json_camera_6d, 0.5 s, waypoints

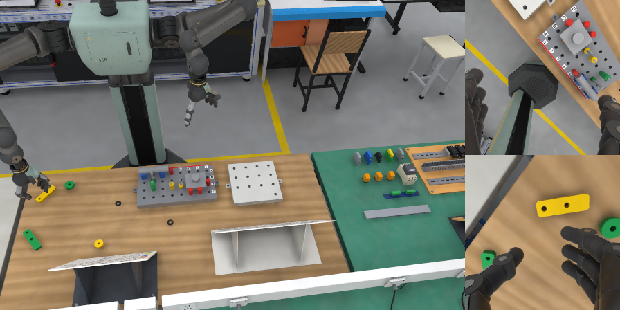R -799 146 1495, -4 64 76, 59 -60 54, 44, tips 0 -31 145, 23 29 147, 0 30 147, -23 30 147. L -131 -172 1473, -4 64 77, -59 60 -53, 126, tips 0 76 145, 23 -74 147, 0 -74 147, -23 -74 147. Base. Camera 1379, 4 -64 -77
{"right": {"position": [-0.799, 0.146, 1.495], "rotation": [-0.808, -0.471, 0.354, 0.588, -0.603, 0.539], "gripper": 0.044, "thumb": [0.000, -0.031, 0.145], "index": [0.023, 0.029, 0.147], "middle": [0.000, 0.030, 0.147], "ring": [-0.023, 0.030, 0.147]}, "left": {"position": [-0.131, -0.172, 1.473], "rotation": [0.804, 0.476, -0.356, -0.593, 0.604, -0.532], "gripper": 0.126, "thumb": [0.000, 0.076, 0.145], "index": [0.023, -0.074, 0.147], "middle": [0.000, -0.074, 0.147], "ring": [-0.023, -0.074, 0.147]}, "base": [0.000, 0.000, 0.000]}

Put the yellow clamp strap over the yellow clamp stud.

{"right": {"position": [-0.804, 0.138, 1.514], "rotation": [-0.995, 0.043, -0.085, -0.088, -0.765, 0.638], "gripper": 0.044, "thumb": [0.000, -0.032, 0.145], "index": [0.023, 0.029, 0.147], "middle": [0.000, 0.030, 0.147], "ring": [-0.023, 0.030, 0.147]}, "left": {"position": [-0.131, -0.172, 1.473], "rotation": [0.804, 0.476, -0.356, -0.593, 0.604, -0.532], "gripper": 0.126, "thumb": [0.000, 0.076, 0.145], "index": [0.023, -0.074, 0.147], "middle": [0.000, -0.074, 0.147], "ring": [-0.023, -0.074, 0.147]}, "base": [0.000, 0.000, 0.000]}
